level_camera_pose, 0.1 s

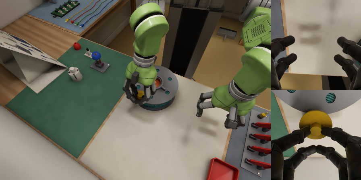R -15 454 251, -15 96 -25, 87 0 -49, 14, tips 18 -15 146, 18 15 146, -18 6 142, -18 -5 142. L 237 460 183, 0 100 0, -89 0 45, 73, tips 19 44 147, 18 -44 147, -18 -44 146, -18 44 146. Base. Camera 576, -4 85 53, 100 5 0
R496614313485596475587500451014t500500500i500500500m500500500r500500500 L559615296500600500411500545073t500500500i500500500m500500500r500500500 B500500500

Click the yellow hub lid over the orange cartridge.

R504614324485595473587500450000t500513494i500480492m500490495r500510495 Li500499500m500499500
